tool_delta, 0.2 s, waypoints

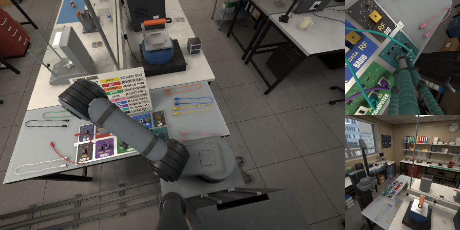R -119 777 272, 54 83 14, 82 -55 15, 21. Base. Camera 1706, 0 89 46, 100 0 0

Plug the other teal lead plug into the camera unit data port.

R501496505500500500490 B500500500
